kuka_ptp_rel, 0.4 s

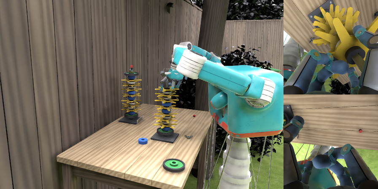R joints 126 127 -91 135 -55 94 20, 259 -393 288, 11 22 -97, -95 -27 -17, 32, tips 0 -63 123, -12 0 103, 0 -18 79, -61 0 123. L joints 111 34 -68 104 -77 85 86, 377 -24 275, 12 -17 -98, 98 -16 15, 24, tips 0 55 124, -11 0 103, 0 17 78, -53 0 125. Torso joints 304. Base. Camera 564 1225 543, -2 -97 -22, -100 2 1

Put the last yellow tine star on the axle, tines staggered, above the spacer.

R: GRIP(32.2)
L: PTP_REL {A1 0.02, A2 -0.11, A3 -0.02, A4 -0.03, A5 -0.03, A6 -0.02, A7 0.07}
L: GRIP(38.9)
L: SET_thumb({thumb_x 0.0, thumb_y 6.4, thumb_z -1.5})
L: SET_index({index_x -1.0, index_y 0.0, index_z -0.9})
L: SET_ring({ring_x -5.0, ring_y 0.0, ring_z -0.5})
